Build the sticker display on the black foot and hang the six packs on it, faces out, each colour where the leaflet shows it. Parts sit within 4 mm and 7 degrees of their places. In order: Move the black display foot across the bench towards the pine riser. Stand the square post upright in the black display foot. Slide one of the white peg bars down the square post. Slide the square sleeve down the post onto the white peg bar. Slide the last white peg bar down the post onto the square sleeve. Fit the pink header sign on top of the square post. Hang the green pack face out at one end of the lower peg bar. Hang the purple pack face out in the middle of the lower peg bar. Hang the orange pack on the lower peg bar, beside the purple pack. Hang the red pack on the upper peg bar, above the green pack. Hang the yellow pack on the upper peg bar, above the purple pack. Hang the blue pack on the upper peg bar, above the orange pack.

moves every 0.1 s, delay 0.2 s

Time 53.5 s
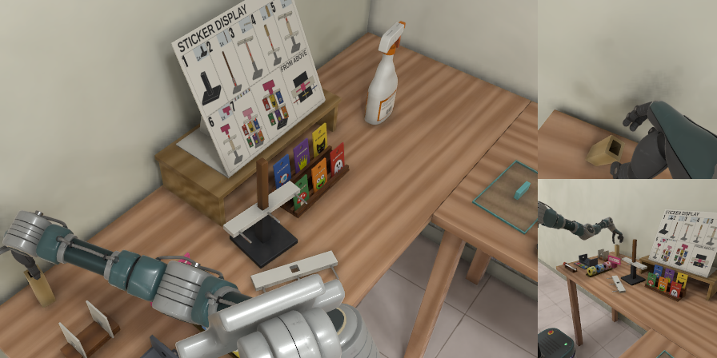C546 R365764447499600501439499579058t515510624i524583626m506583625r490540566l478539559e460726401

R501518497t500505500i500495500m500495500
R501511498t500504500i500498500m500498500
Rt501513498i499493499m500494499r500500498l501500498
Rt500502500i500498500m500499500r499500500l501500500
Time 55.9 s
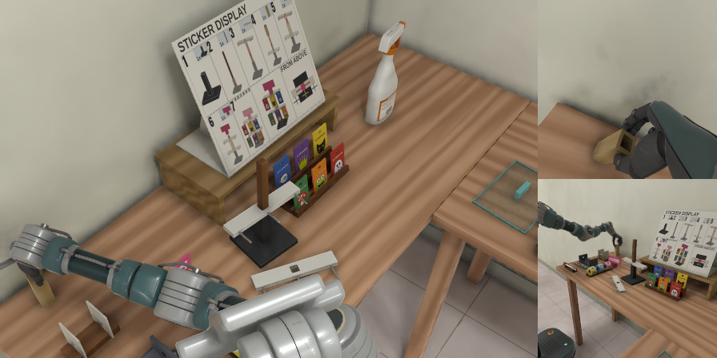C546 R365773446499600501438499579030t515523624i524568625m506568625r490540566l479539559e461728399

R511474504500499500500r500500497l501501498
R521472509501499499500i499489497l500500498
R532473515501499499500r500500497l500500498
R539471519501498499500i499490498l500500498
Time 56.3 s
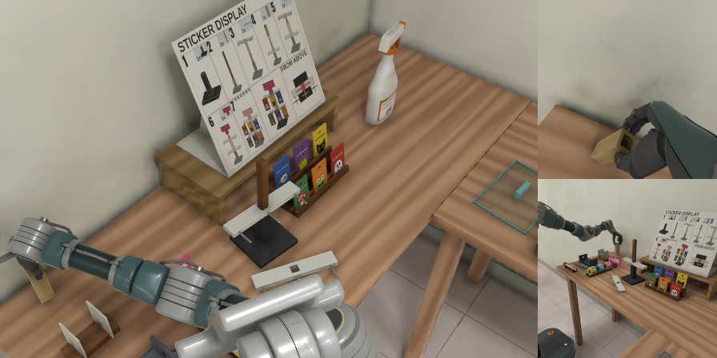C546 R367768447499600501438499578028t515524624i524568625m506567625r490540562l479539556e462729401

R543469520501498499500
R543469520r500501497l500501498
R543470518501499498500e529498523
R544469518
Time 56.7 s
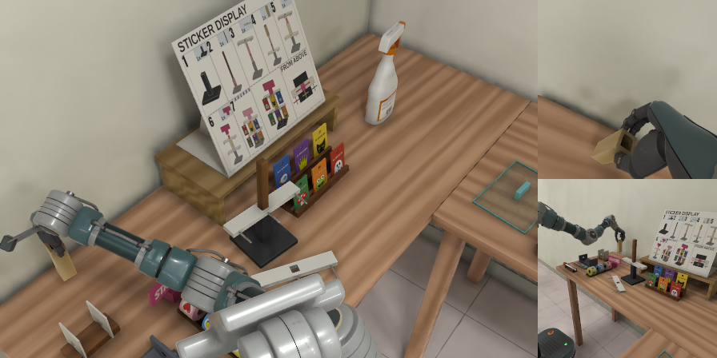C546 R381756456500600503436498577028t515524624i524567625m506567625r490540559l479540553e473733410

R544469518501499499500
R544470517500498499500r499501499l500501499
R544470517
R545469517
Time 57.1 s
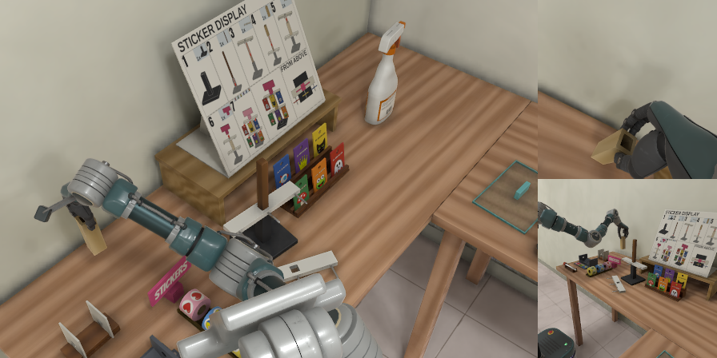C546 R399744464501600504435498576028t515524624i524567625m506567625r490541557l479540552e486733419

R545469516m500489496r500502499l500501500
R546470515
R546470515500499500500
R546470515
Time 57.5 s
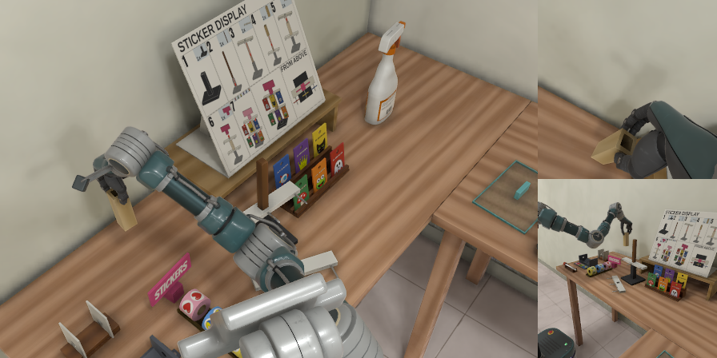C546 R417732472502600504434498575028t515524624i524567625m506567625r490542556l478541551e497730426

R546470515
R546470514
R546471514
R547472514
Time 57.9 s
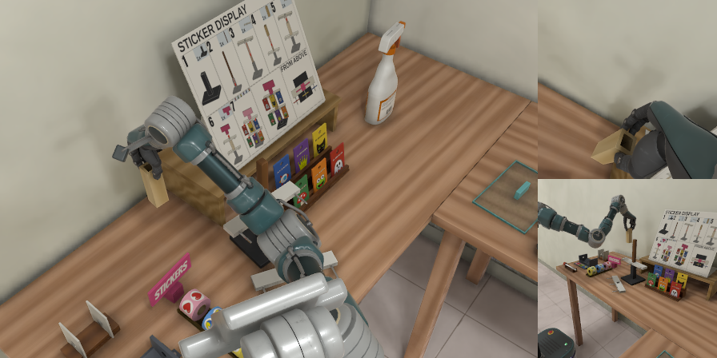C546 R436720479502600504433498575028t515524624i524567625m507567625r490543556l478542551e508726431

R548472513
R548473513499500500500
R549474513
R549476513e536477505
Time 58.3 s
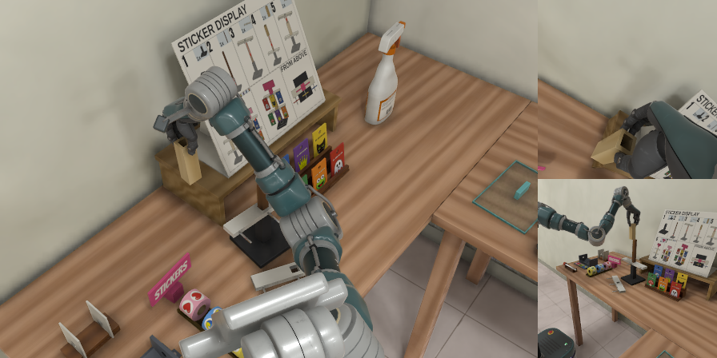C546 R455709485502600504433498575028t515524624i524567625m507567625r490543556l478542551e519720434

R551478513499501501500e546475502
R553481513e547475499
R553486511499501501500
R551493510499501501500
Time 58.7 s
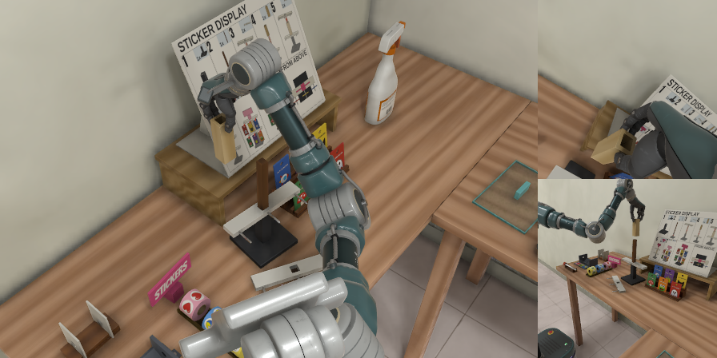C546 R475700492501600502434499575028t515524624i524567625m507567625r490543556l478542551e533712436

R544501507
R534508504499500500500
R522508501499500500500
R509505499
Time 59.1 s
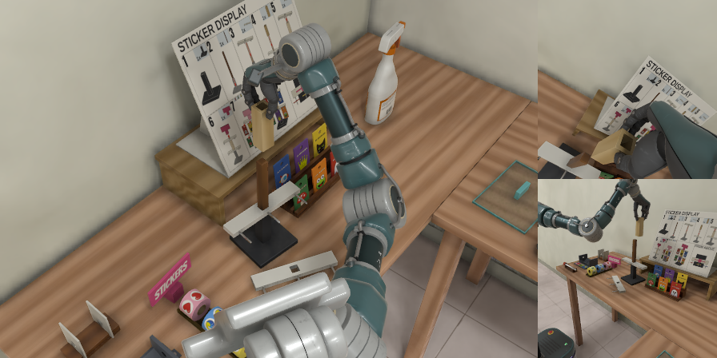C546 R495696497499600501434499576028t515524624i524567625m507567625r490543556l478542551e547708435

hold
hold
hold
hold
